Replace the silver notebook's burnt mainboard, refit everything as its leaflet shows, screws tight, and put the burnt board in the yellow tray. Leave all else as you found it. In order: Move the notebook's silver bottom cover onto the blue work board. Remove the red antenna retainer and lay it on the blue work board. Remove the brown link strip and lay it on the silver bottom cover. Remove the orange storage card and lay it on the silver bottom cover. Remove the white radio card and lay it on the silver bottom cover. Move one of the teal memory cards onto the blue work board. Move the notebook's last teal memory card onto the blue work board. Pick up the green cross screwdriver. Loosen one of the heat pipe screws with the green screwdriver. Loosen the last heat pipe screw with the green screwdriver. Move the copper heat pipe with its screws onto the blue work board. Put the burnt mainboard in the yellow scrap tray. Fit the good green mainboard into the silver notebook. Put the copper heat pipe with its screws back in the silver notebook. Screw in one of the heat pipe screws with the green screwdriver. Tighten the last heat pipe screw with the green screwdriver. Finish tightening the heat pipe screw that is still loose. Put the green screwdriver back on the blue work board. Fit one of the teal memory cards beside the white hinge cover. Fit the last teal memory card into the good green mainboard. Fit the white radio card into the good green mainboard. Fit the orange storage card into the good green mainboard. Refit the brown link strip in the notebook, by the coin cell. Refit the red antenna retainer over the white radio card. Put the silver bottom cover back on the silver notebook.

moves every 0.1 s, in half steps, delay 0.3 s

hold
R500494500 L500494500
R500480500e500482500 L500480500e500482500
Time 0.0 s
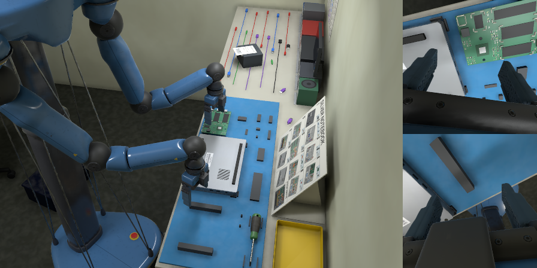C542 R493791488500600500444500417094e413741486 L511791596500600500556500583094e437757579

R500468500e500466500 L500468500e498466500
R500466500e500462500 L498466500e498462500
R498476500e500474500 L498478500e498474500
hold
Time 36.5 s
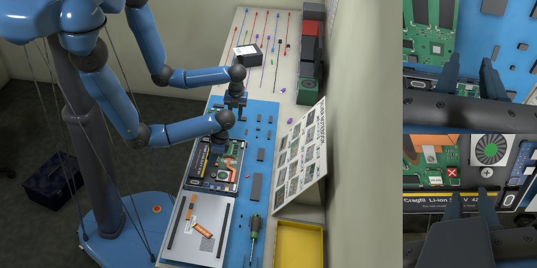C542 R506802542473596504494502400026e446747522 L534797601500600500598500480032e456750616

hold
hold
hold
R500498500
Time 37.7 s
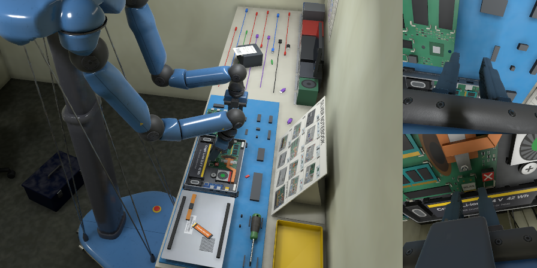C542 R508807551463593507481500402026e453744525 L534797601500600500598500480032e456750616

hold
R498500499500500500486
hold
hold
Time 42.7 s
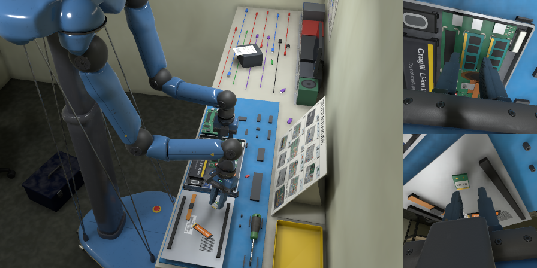C542 R513802483481595476582502443039e446747510 L522803566500600500598500480032e455750609

R573498436518474490500
R573500436518474490500
R571502440517474488500
R561506448517476488500
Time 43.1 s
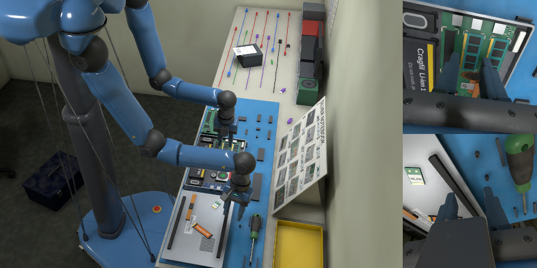C542 R529802469489599487591505460042e459741501 L522804566500600500598500480032e455750609

R546510462515478487500 L500500500
R525506478509486491500
hold
hold
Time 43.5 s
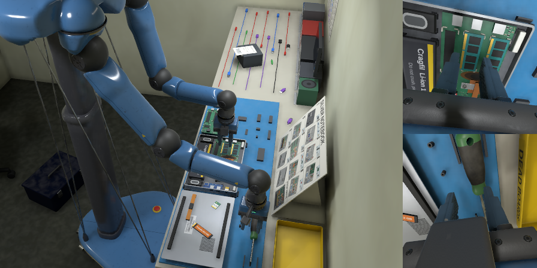C542 R541803459497600498597502476042e469732492 L522804566500600500598500480032e455750609

hold
hold
hold
R502502501500498500500
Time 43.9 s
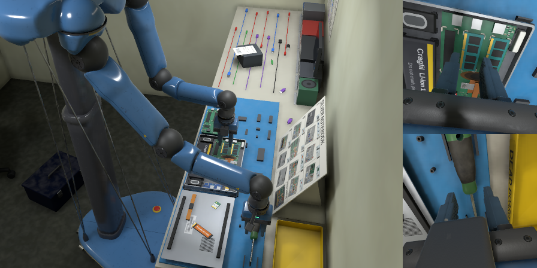C542 R543804457500600500598500480042e471729489 L522804566500600500598500480032e455750609

R502502501
R502500501500500500500
hold
hold
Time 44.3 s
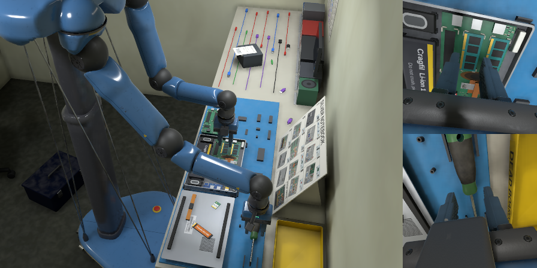C542 R543804457500600500598500481042e471729489 L522804566500600500598500480032e455750609

L500516504
L502532505
L500530504
L499518502
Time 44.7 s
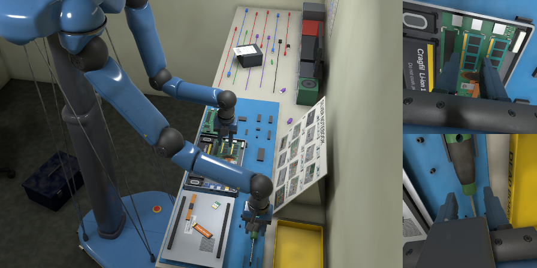C542 R543804457500600500598500481042e472729489 L522805566500600500598500480032e455750609

L500512500
L500510500
L500506500
hold
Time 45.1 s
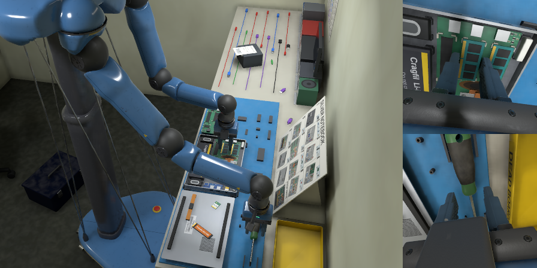C542 R543804457500600500598500480042e472729489 L522810567500600500598500480032e454750609

hold
L500500500500500500488
hold
hold
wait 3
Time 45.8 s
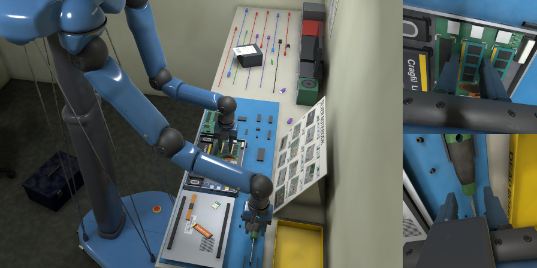C542 R543804457500600500598500480042e472729489 L522811567500600500598500480032e455750609

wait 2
L500496500
L500492500
L500488500
L497486501
L497480501
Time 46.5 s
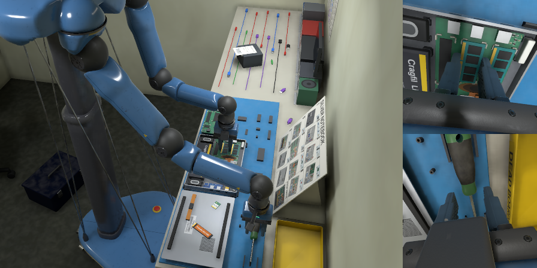C542 R543804457500600500598500480042e472729489 L522811567500600500598500480029e455750609

L503474503
L518478523
L534488546
L548494564
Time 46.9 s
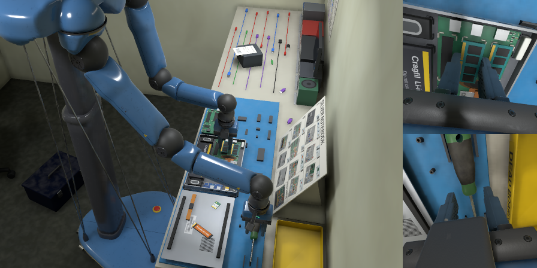C542 R543804457500600500598500480042e472729489 L522808567500600500598500480029e454750609

L557496574
L559496577
L559498577
L560498576
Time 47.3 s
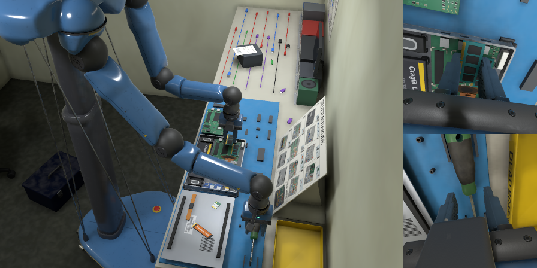C542 R543804457500600500598500480042e472729489 L529805576500600500598500480029e457750610

L559498577
L559500577
L558500577
L559502577
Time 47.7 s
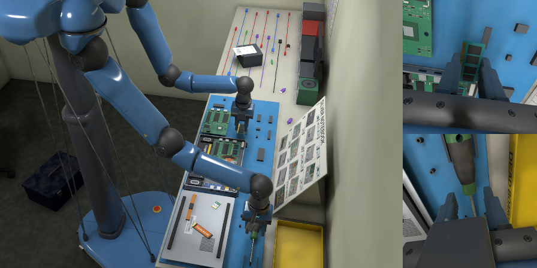C542 R543804457500600500598500480042e472729489 L542804593500600500598500480029e465748613

L558502575
L548504564
L535508549
L519526526
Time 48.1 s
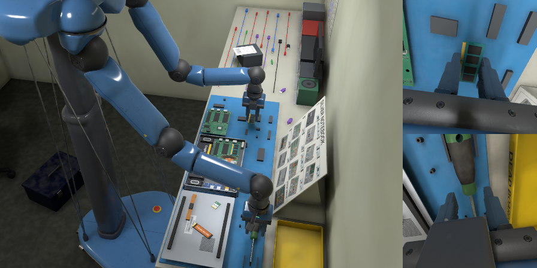C542 R543804457500600500598500480042e472729489 L557805612500600500598500480029e479742618

L507538508
L500532500
L499516497
hold
